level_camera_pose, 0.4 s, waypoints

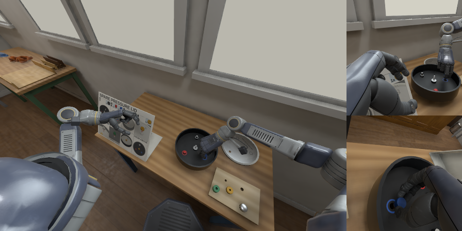R 179 614 266, 0 100 0, -96 0 -29, 14, tips 15 33 124, 23 62 125, 6 62 125, -10 43 56, -22 42 51. L -190 436 318, 68 68 -26, -63 38 -67, 45, tips 15 -17 124, 24 -77 125, 6 -77 125, -10 -40 66, -22 -39 60. Base. Camera 1556, 0 74 67, 100 0 0
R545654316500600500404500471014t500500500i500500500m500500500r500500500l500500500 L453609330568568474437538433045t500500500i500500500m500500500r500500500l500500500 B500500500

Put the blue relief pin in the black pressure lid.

R545656316500600500404500471000t501510497i500495499m499496498r500499500l501500500 L453609329568568475437538432045
